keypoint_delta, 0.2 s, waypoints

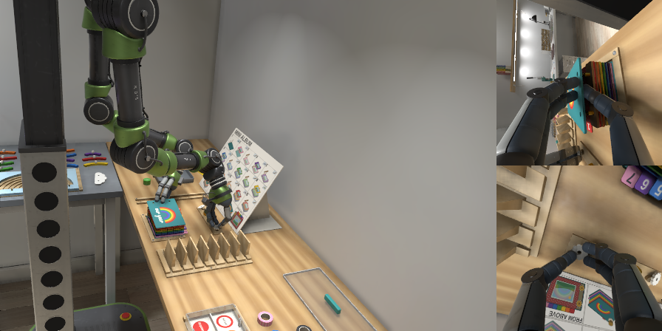R -12 794 1310, 1 100 0, -81 1 59, 8, tips 0 -13 145, 12 13 147, -12 13 146. L -232 762 1374, -20 37 -91, 0 93 38, 0, tips 0 10 146, 12 -8 147, -12 -8 147. Base. Camera 1629, 5 39 92, 99 -12 0

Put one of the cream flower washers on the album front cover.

R500474500493500505506500496t500509496i500492497m500493497 L500500500499506502499496498t500502500i500498500m500497500 B500500500
